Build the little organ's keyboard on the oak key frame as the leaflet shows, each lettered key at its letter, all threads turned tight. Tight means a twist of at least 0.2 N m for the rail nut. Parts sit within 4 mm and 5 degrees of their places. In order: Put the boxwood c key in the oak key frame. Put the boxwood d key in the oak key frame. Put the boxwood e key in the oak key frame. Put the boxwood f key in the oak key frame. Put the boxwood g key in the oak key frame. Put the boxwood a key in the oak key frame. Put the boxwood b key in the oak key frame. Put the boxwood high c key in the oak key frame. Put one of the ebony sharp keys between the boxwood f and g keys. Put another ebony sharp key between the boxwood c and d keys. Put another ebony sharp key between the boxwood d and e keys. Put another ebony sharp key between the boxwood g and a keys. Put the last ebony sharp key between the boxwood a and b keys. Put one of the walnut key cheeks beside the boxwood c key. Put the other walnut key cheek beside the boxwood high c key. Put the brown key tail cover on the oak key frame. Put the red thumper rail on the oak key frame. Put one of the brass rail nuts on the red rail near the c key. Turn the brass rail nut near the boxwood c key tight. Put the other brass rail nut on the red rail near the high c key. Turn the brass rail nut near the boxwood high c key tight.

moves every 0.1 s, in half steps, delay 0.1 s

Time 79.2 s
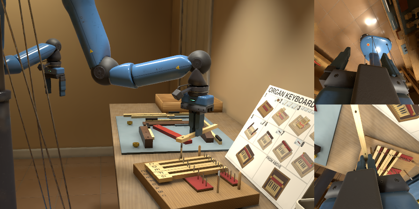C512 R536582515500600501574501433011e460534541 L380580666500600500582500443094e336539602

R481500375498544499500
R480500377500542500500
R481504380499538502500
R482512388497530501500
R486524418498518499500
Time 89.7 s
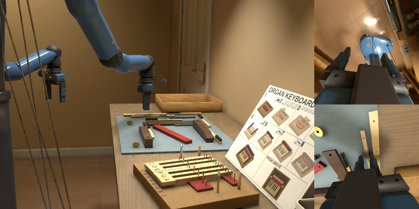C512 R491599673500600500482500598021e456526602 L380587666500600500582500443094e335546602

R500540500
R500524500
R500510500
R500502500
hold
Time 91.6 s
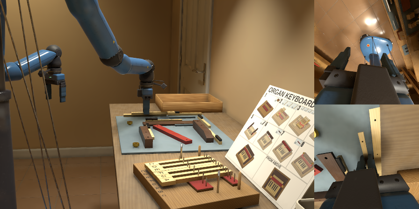C512 R491599672500600501483499599011e456527601 L380588666500600500582500443094e336546602

R514414449499520502500
R521430417497530501500
R525454396497536501500
R531476385499540502500
R532490379499544502500
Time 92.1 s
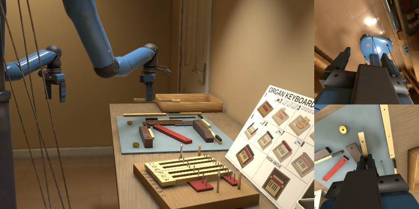C512 R496583653500600501508499600011e454535588 L380587666500600500582500443094e336546602

R532498376497548501500
R531502378498550499500
R531502378498552499500
R532502376497554501500
R532500376499556502500
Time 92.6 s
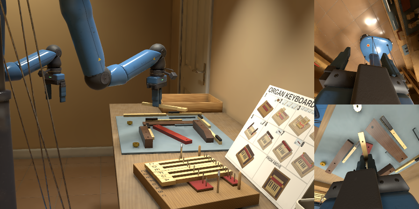C512 R505582620500600501552499585011e449543568 L380587666500600500582500443094e336546602

R532500379500558500500
R532502379498558499500
R531502378497560501500
R531500378497560501500
R532500376497560501500
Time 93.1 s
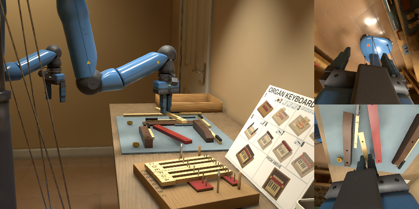C512 R514582586500600501590500545011e444546556 L380587666500600500582500443094e336546602

R532502376498560499500
R533502377498560499500
R533500377497560501500
R532500376497560501500
R532500376497560501500
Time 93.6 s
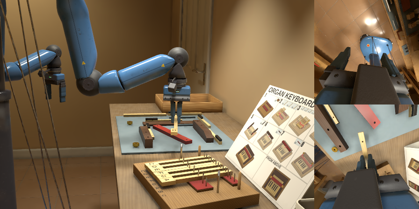C512 R523582553500600501599500489011e446546551 L380587666500600500582500443094e336546602

R532500376498558499500
R532500376498556499500
R532500376497554501500
R532500376497552501500
R532500376498550499500
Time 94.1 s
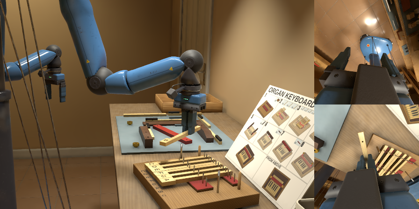C512 R532582519500600500580500440011e456543543 L380587666500600500582500443094e336546602

R532500376500548500500
R532500376500544500500
R531500378498540499500
R530504382497538501500
R528512393497532501500
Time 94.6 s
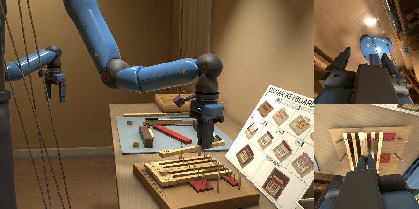C512 R540582486500600501548501412011e470535527 L380587666500600500582500443094e336546602

R521524417498520499500
R513532446
R505530475498502499500
R500522493
R500516500
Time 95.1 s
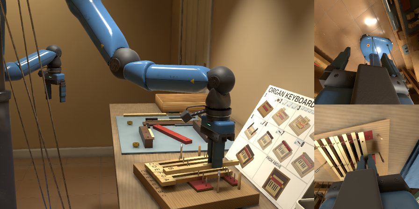C512 R544590470500600500537500407011e479525516 L380587666500600500582500443094e336546602

R500510500
hold
hold
R500500500
R500500500
